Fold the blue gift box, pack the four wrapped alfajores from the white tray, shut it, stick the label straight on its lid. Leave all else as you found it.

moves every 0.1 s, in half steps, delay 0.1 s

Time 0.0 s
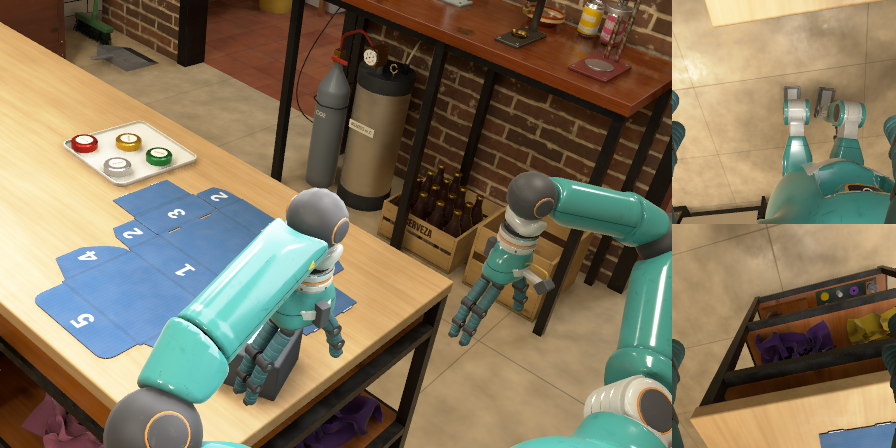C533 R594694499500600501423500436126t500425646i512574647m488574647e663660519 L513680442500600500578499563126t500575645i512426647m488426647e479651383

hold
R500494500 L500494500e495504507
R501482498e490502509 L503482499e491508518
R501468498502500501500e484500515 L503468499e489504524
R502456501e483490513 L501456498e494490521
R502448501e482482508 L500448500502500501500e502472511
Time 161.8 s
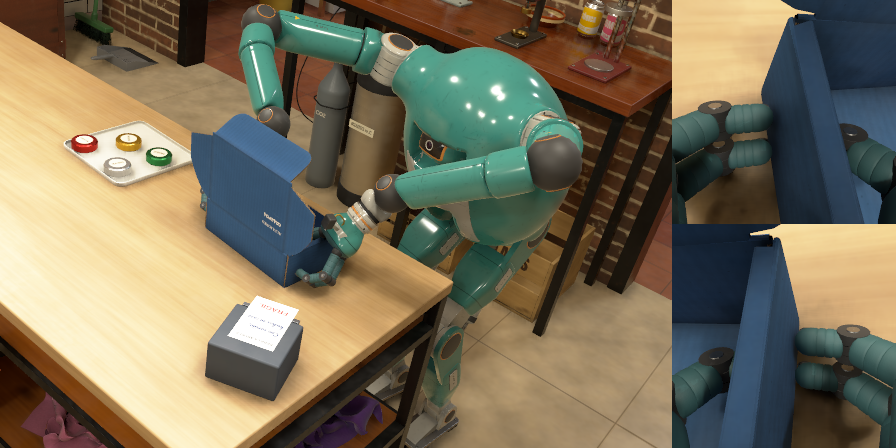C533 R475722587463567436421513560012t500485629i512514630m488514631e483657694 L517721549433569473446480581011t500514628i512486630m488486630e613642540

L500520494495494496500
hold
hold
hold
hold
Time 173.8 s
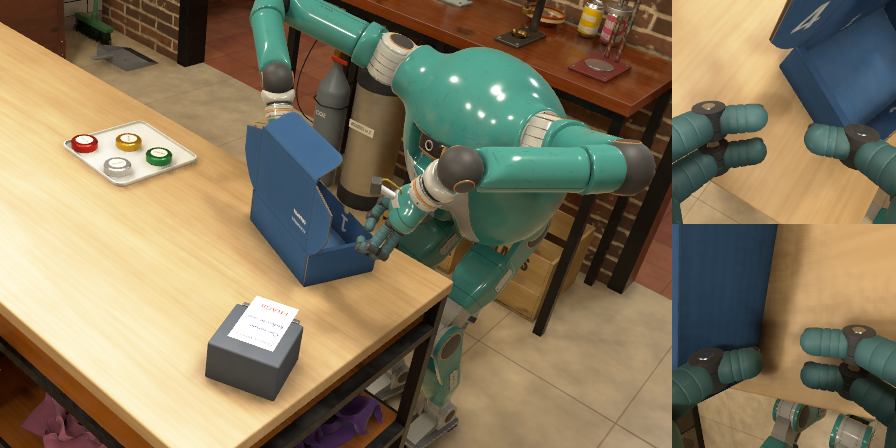C533 R507717619519580443439556557021t500480629i512518630m488518630e487650725 L545688536450582529506470595019t500519628i512483630m488483630e646639538

L522538521521470489500
L517550523521470489500m500499500
L512564526523472489500
L505580527523472489500
L499588525520472490500e488514493
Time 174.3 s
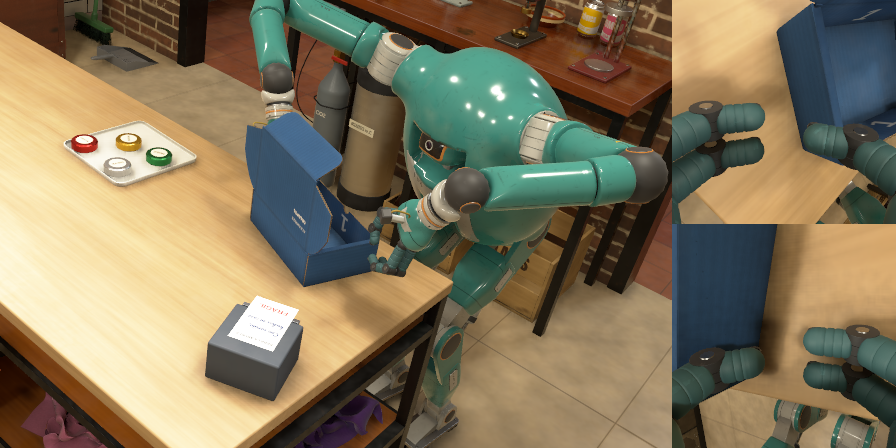C533 R507717619519580443439556557022t500480629i512519630m488519630e487650725 L550702542450581532477452585022t500520630i512481631m488481630e650643537

L496578522518476492500
L498558516513482494500
L499532508
hold
L500500500500500500500
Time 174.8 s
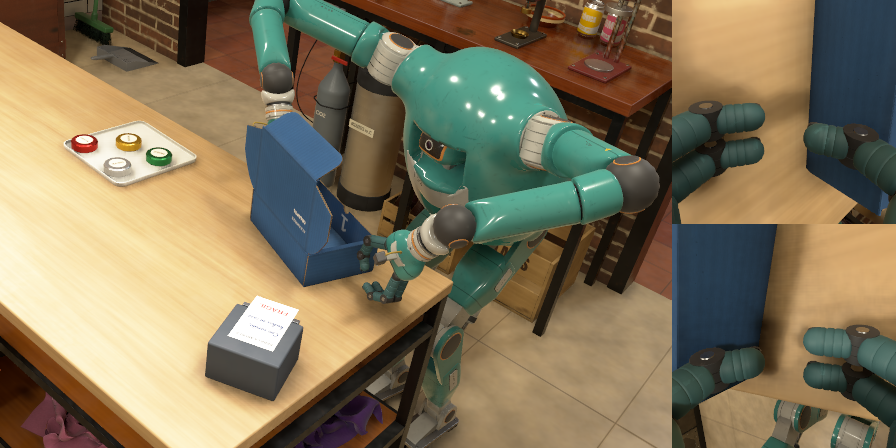C533 R507717619519580443439555557022t500480629i512519630m488519630e487649725 L549717546450580533461445574022t500520630i512481631m488481630e647645536

hold
R501500498 L499498502
R503500492 L495498507
R507500488 L493500512
R507500486 L492500516
R507500486 L492500516
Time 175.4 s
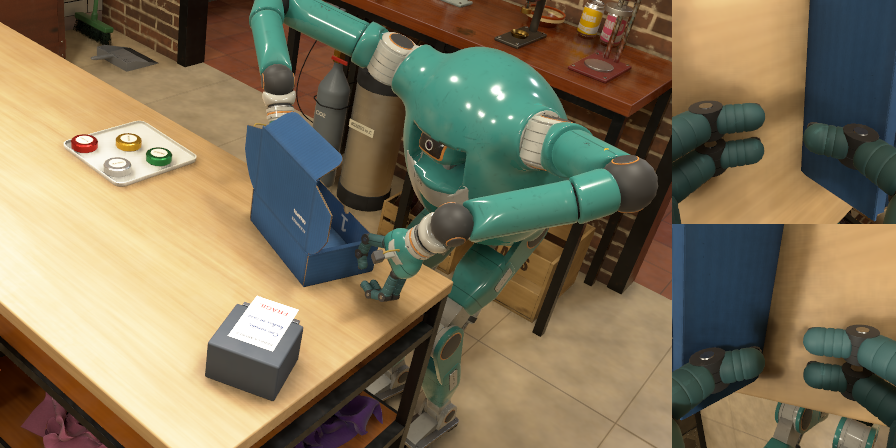C533 R508717617519580443439555557022t500480629i512519630m488519630e486649722 L548717549450580533461445574022t500520630i512481631m488481630e646645536

R507500486 L492500516
R505500485 L491500514
R491500484500496500500t500499501 L488500510500498500500
R473502482500494500500t500497502 L481502506500494500500t500503501
R457504478500492500500t500495502 L471504502498492499500t500505502
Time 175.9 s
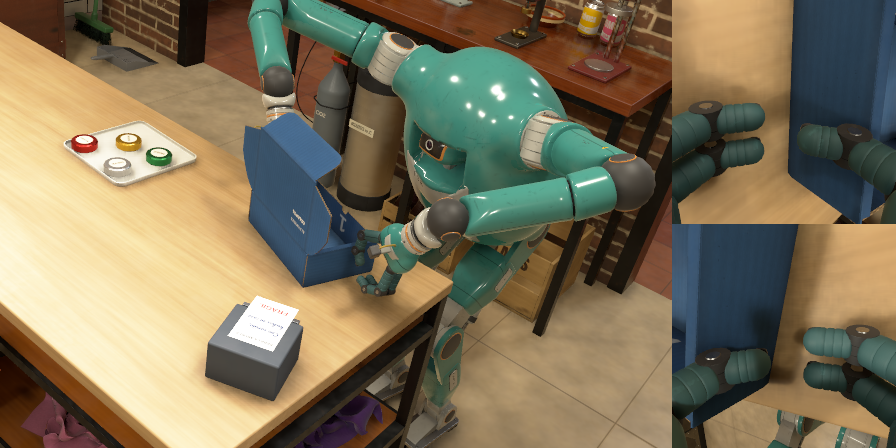C533 R506717614521579443438556555018t500484628i512519630m488519630e485650720 L545717550448579533460444572018t500516628i512481631m488481630e644644536

R448502473502490501500t500494503 L464502500498490499500t500506502
R444500471502488501500t500493503 L462502499499488497500t500507503
R443500471500488500500t500493503 L461502501499488497500t500507503e460484505
R444500471500488500500t500492503 L463502502498490499500t500508503e464482506
R447500470502488501500 L461500501498490499500
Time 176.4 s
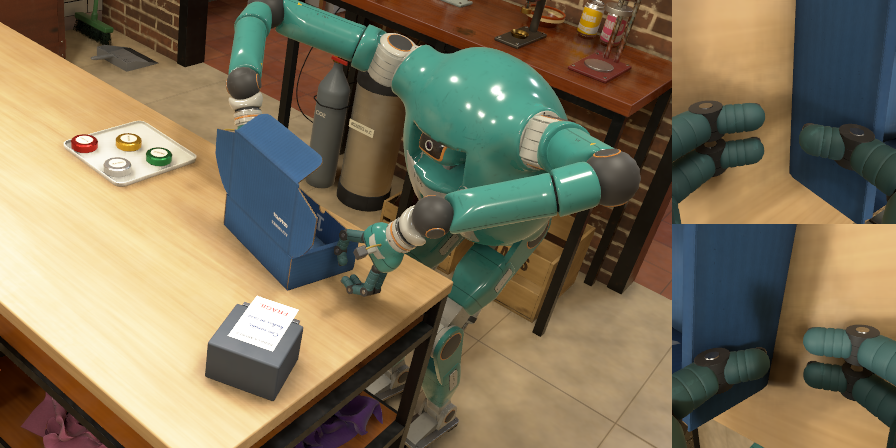C533 R491717608527579445433556548020t500482628i512519630m488519630e483655714 L537717549445579527453444568020t500518628i512481631m488481630e637643536

R457500472501490503500t500492503 L465500502498490499500t500508503
R468500478501492503500 L474498501498492499500
R479496493t500492504 L491496497
R487496506t500492503 L503496491t500508503
R486496514e503490510 L512496485
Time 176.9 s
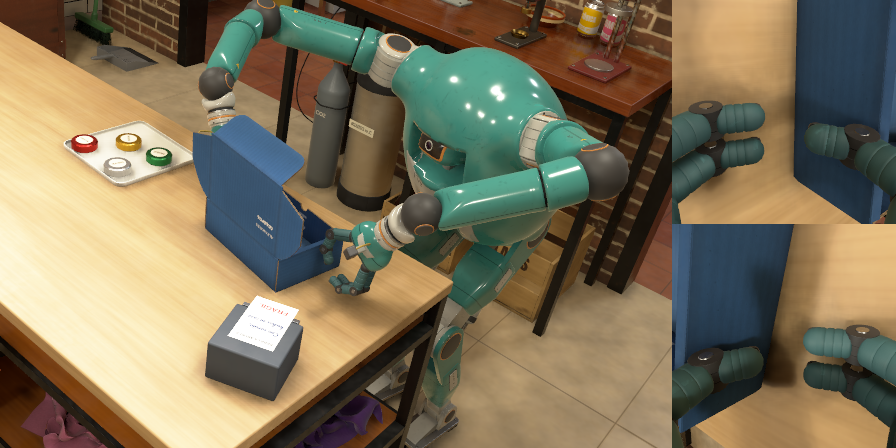C533 R482717606530579447430556545026t500476631i512519630m488519630e482658709 L533717547444579525449444565025t500524631i512481631m488481630e633642537

R485496518t500497501 L515496482
R489496513500500500500t500503499 L509498486t500497499
Rt500506498 Lt500494498
L500500500
hold
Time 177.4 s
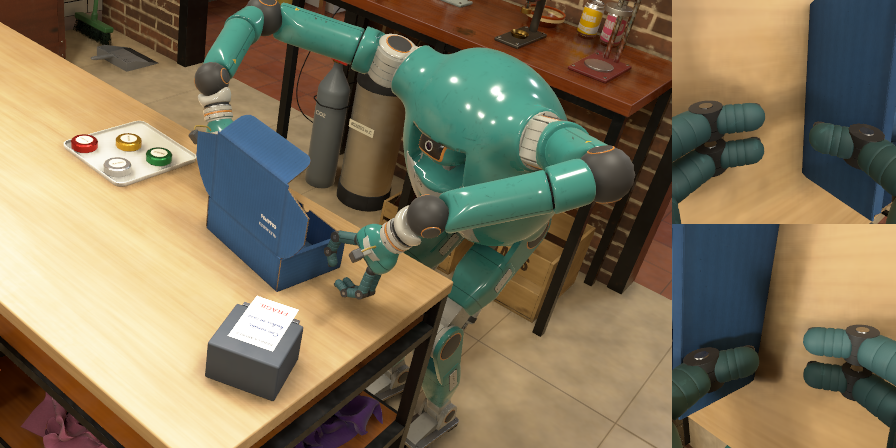C533 R480716608529580447430556545024t500478630i512519630m488519630e483657711 L535716545444580524449444565024t500522630i512481631m488481630e636642536

L500492500t500503500i500496500m500496500
L501458498498498499500t500503500
L496424499496498501500
L485430507485500501500
L472456513471500502500
